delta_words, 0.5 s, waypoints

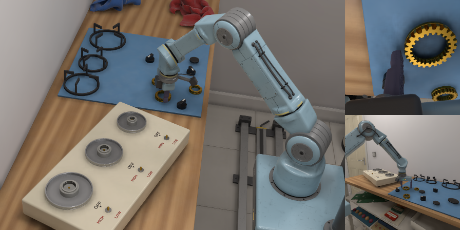R 89 1221 1561, -2 100 1, -23 -2 97, 69. Base. Camera 1252, 6 64 77, 100 -9 0

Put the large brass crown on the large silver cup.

R left 1 down 9 away 3 close 6 B500500500
